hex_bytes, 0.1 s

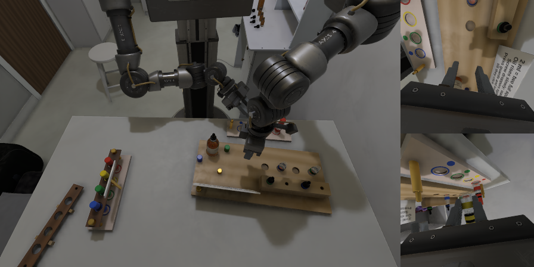R 196 581 468, 69 53 -49, 58 0 82, 23. L 152 544 286, 0 100 0, -30 0 -95, 38. Base. Camera 666, -1 84 54, 100 1 0

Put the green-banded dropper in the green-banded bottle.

81681D838800800800FFF87988F7FF7FF7FE568A75800800800
